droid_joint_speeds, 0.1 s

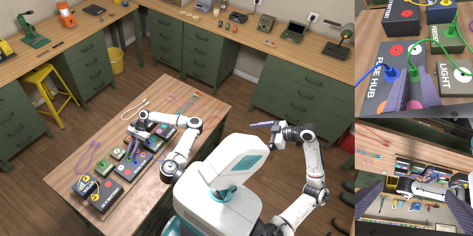R joints 85 20 -33 94 111 -96 -17, 382 21 380, -15 77 -61, -98 -19 0, 128. L joints 85 7 97 100 47 78 88, 87 565 71, -75 -10 -66, -14 99 1, 21. Torso joints 358. Base. Camera -359 -79 1325, 52 36 -77, 58 -81 1

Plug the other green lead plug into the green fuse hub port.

[0.00, -0.01, -0.01, -0.01, -0.01, 0.00, -0.01, 0.00, -0.01, 0.01, 0.01, -0.03, 0.00, 0.01, 0.01, 0.78, 0.002, 0.000, 0.000, 0.00]
